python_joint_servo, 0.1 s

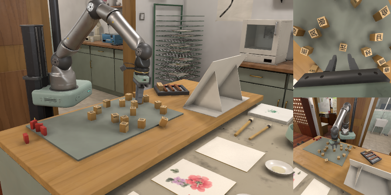R joints 9 37 -16 91 6 57 -55, 547 -210 87, -9 -4 -99, -48 88 0, 35. Torso joints 511. Base. Camera 835 -1341 468, -21 93 -30, 98 22 1
arm.servo_j([0.160, 0.648, -0.288, 1.588, 0.113, 0.998, -0.958])
arm.gripper.move(0.035)
torso.move(0.511)
base.move(0.000, 0.000, 0.000)

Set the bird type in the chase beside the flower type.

arm.servo_j([0.257, 0.692, -0.316, 1.514, 0.174, 1.019, -0.903])
